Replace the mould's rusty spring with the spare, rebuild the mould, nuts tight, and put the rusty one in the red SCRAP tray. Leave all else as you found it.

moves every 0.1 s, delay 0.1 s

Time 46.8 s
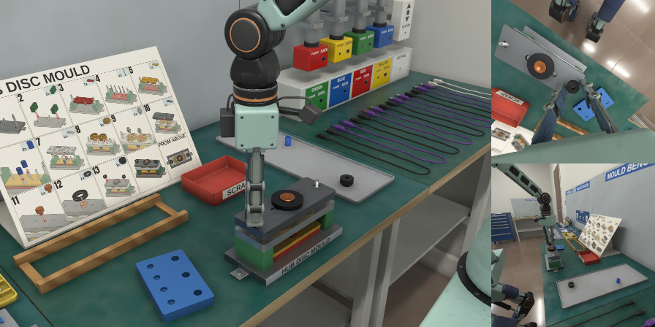C528 R504607422500600500501500400034e569487391

hold
hold
hold
hold
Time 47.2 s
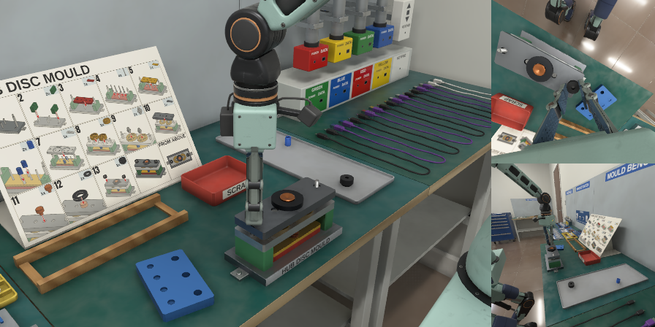C528 R504607423500600500497500400027e569487391

hold
R500500500500475500500
R500500500500450500500
R500500500500441500500
R500500500500441500500
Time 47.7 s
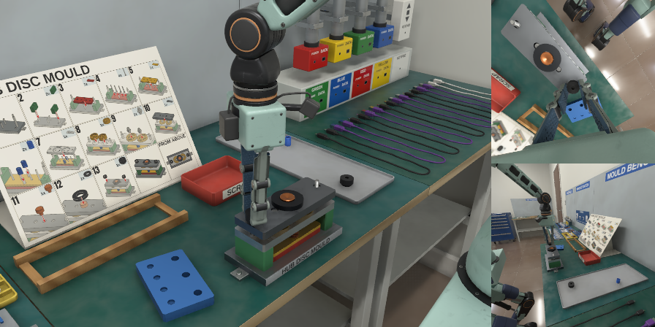C528 R504607423500600500553500415027e569487391

R500500500500441500500
R500500499500440500500
R500500499500439501500
R500500500500439501500
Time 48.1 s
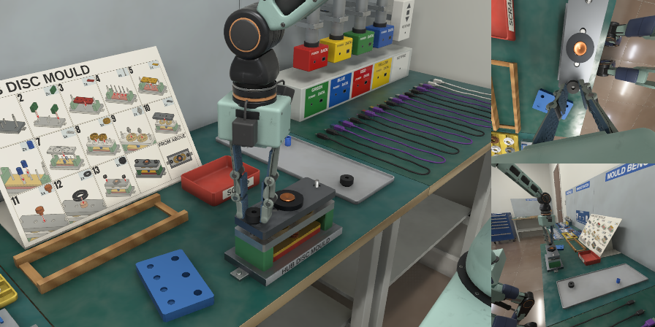C528 R504607423500600500597500476027e569487392

R500500500499441500500
R500500500499440501500
R500500499499440501500
R500500499499440501500
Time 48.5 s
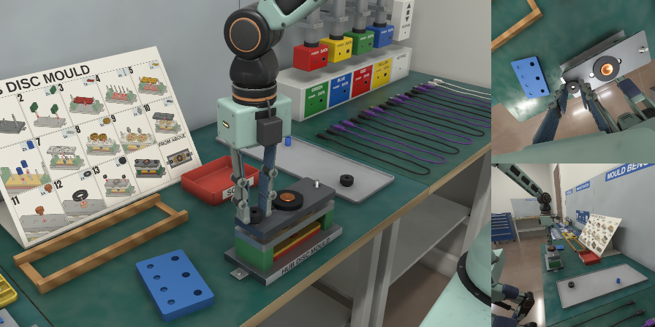C528 R504607423500600500579500561027e570487393

R500500499499440501500
R500500500499440501500
R500500500499440501500
R500500500499441500500
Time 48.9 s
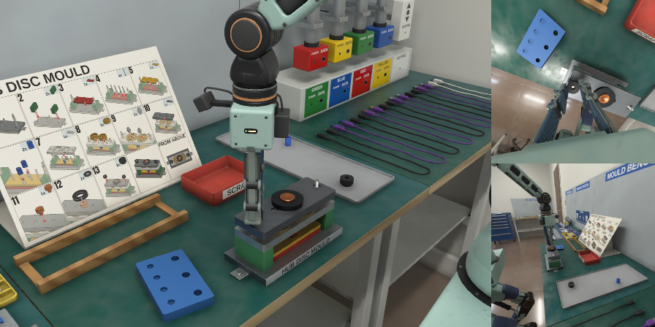C528 R504607423500600501502499600027e571487394

R500500500499440500500
R500500500499441500500
R500500500499440500500
R500500500499441500500
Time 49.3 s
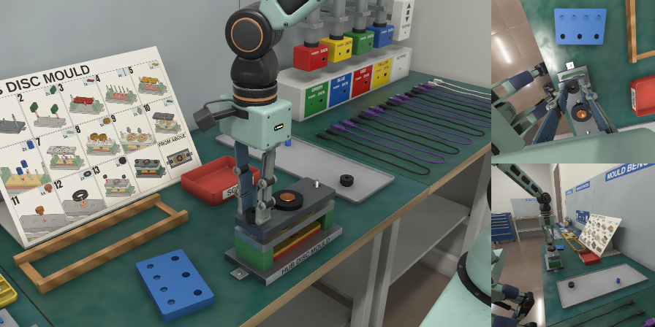C528 R504607423500600501423500564027e571488396

R500500500499441500500
R500500500500440500500
R500500500500440500500
R500500500499443500500e503501508
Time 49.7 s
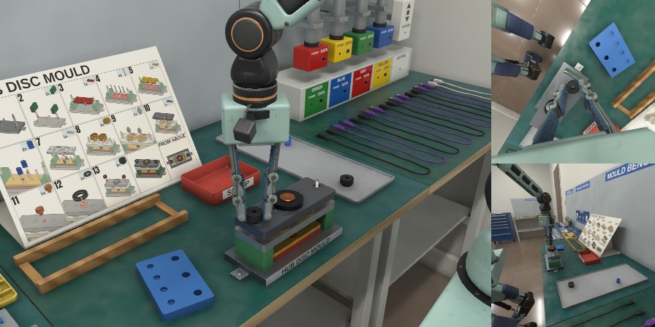C528 R504607423500600500402500481027e572488397

R500500500499455500500
R500500500500471500510
R500500500500485500508
hold
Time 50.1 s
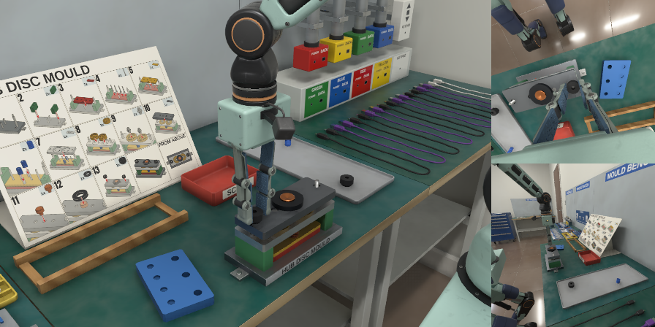C528 R504607423500600501429501430030e573488399

hold
hold
hold
R500500500500525500500
R500500500500549500500
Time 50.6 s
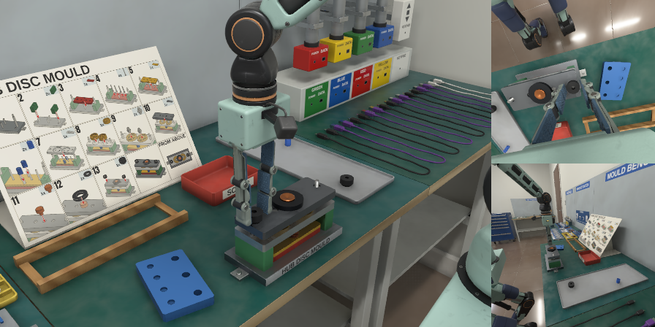C528 R504607423500600500420500440035e573488399

R500500500500558500500
R500500500500560500500
R500500500500560500500
R500500500500559500500
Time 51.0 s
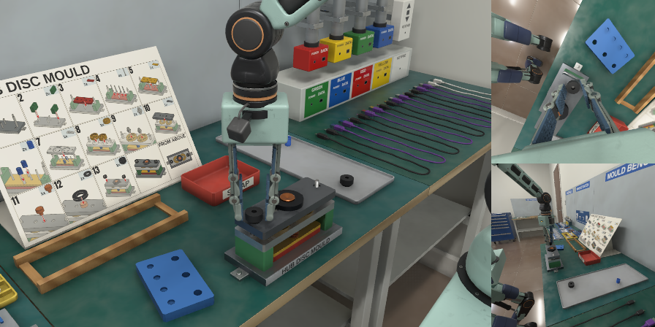C528 R504607423500600500401500513035e572488398

R500500500500559499500
R500500499500560499500
R500500500500559500500
R501500500500560500500
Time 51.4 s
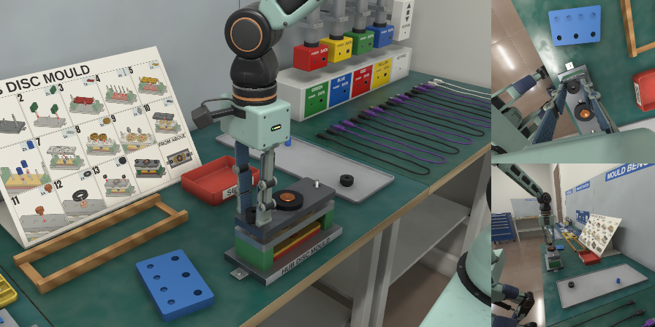C528 R504607423500600500458500591035e571488395

R501500500500559499500
R500500500500559499500
R499500500500559500500
R500500500500559500500
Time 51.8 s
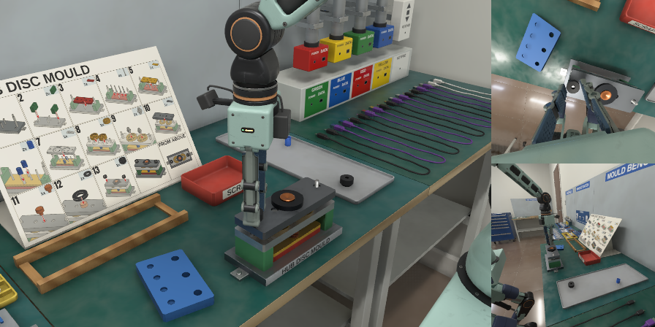C528 R504607423500600500544500590035e571487394

R500500500500559499500
R500500500500560499500
R500500500500559500500
R500500500500560500500
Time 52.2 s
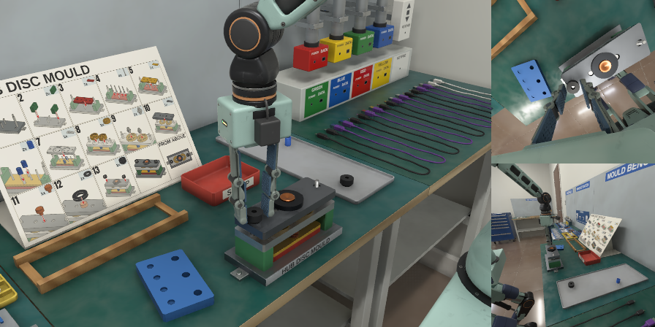C528 R504607423500600500595500532035e570488393

R500500500500559500500
R500500500500559500500
R500500500500559499500
R500500500500559499500
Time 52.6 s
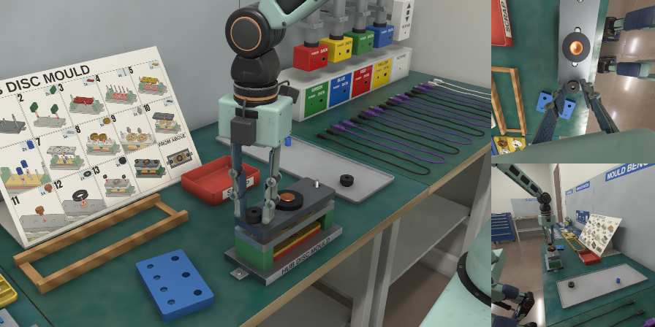C528 R504607423500600500585500447035e570487392

R500500500501560500500
R500500500501557500500
R500500500500545500500
R500500500500530500483
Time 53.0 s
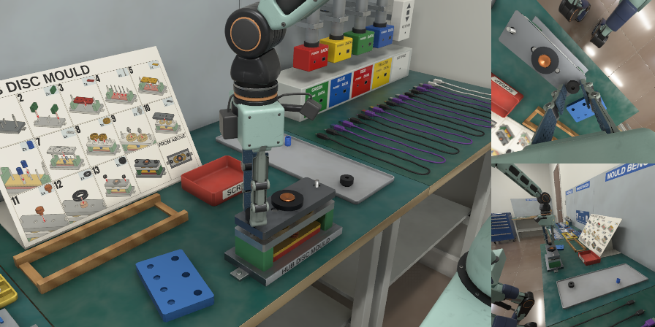C528 R504607423500600500516500401035e569487391

R500500500500515500500
R500500500500505500500
hold
hold
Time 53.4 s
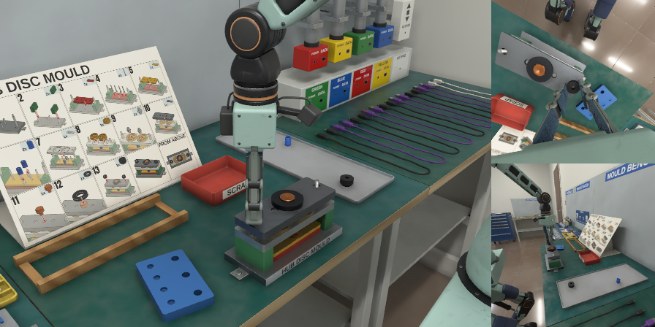C528 R504607423500600500495500400027e569487390

hold
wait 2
R500500500500475500500
R500500500500450500500
R500500500500441500500
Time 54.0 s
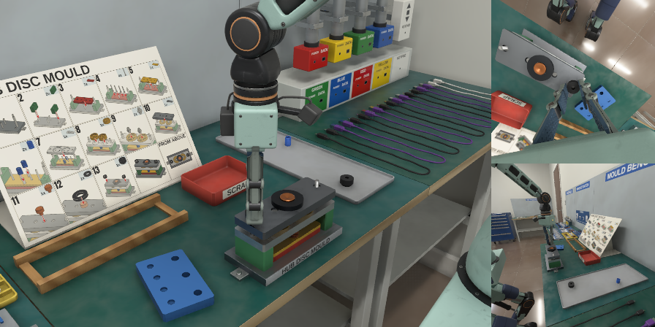C528 R504607423500600500521500402027e569487391

R500500500500441500500
R500500500500441500500
R500500499500440500500
R500500499500441500500
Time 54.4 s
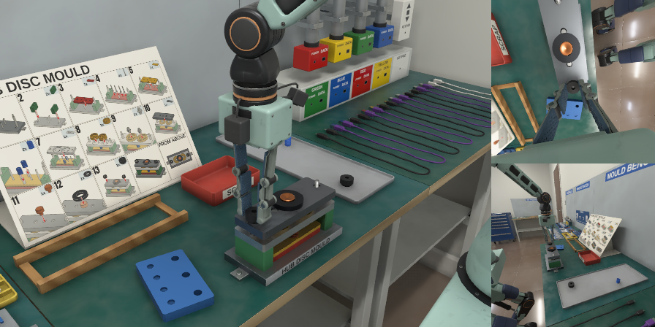C528 R504607423500600500589500454027e570487392

R500500499499440500500
R500500499499441500500
R500500499499440500500
R500500499499440501500
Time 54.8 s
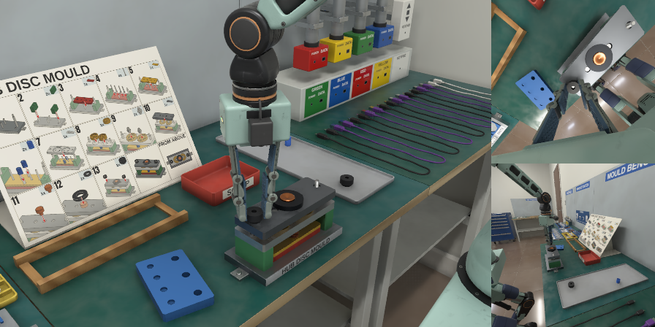C528 R504607423500600500596500530027e570487393

R500500499499441501500
R500500499499440500500
R500500499499439500500
R500500500499441500500
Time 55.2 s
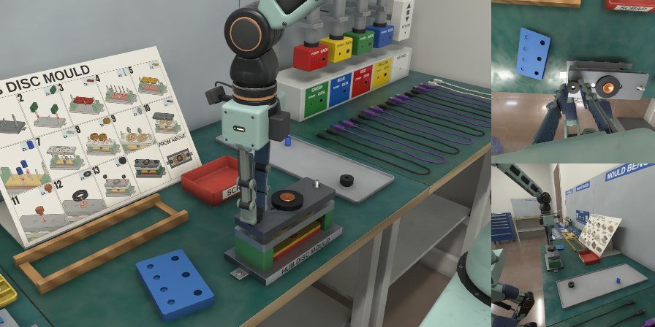C528 R504607423500600501536499593027e571487394

R500500500499440500500
R500500500499441500500
R500500500499441500500
R500500500499440500500
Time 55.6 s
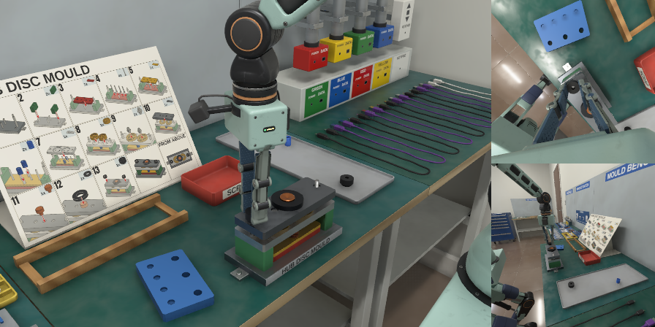C528 R504607423500600501441499581027e571488395

R500500500499440500500
R500500500499441500500e503500508
R500500500499441500500
R500500500499440500500
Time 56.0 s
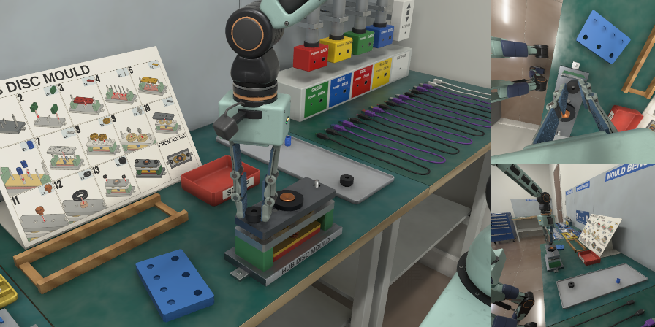C528 R504607423500600500401500515027e572488397

R500500500500443500500
R500500500500455500500
R500500500499469500510
R500500500500484500508
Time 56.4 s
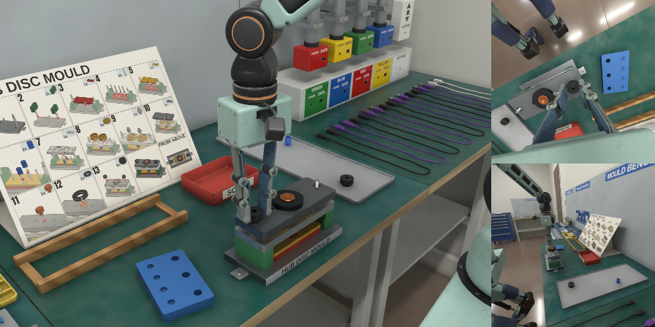C528 R504607423500600500424500435027e573488399

R500500500500495500500
hold
hold
hold
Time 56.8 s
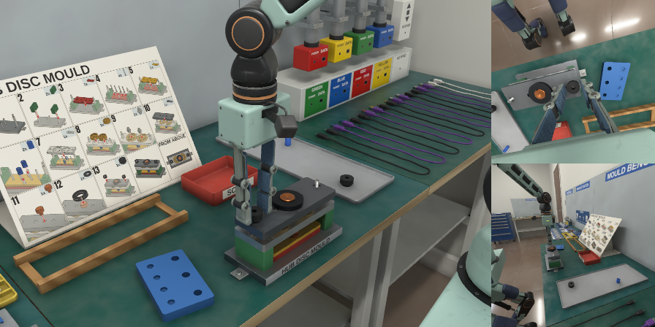C528 R504607423500600500430500429035e573488399

R500500500500525500500
R500500500500550500500
R500500500500558500500
R500500500500559500500
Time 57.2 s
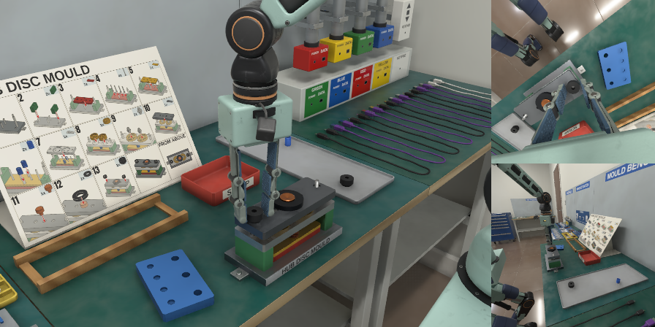C528 R504607423500600500405500469035e573488399

R500500500500560499500
R500500500500560499500
R500500500500560499500
R500500499500559500500
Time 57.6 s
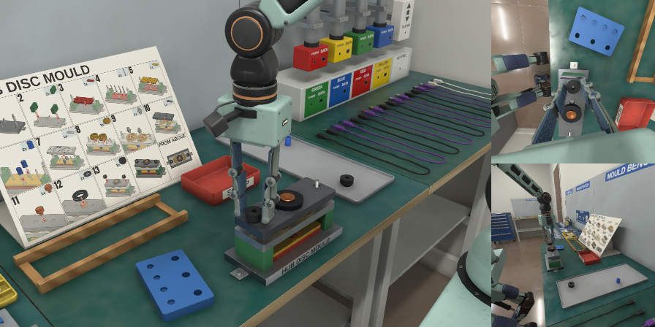C528 R504607423500600500423500564035e572488396

R500500500500559500500
R500500500500559499500
R500500500500559499500
R500500500500560500500
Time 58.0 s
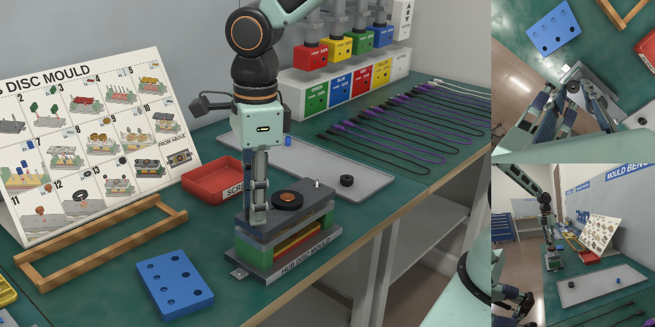C528 R504607422500600500489500599035e571487395

R500500500500561500500
R500500500500560499500
R500500500500559499500
R500500500500559500500
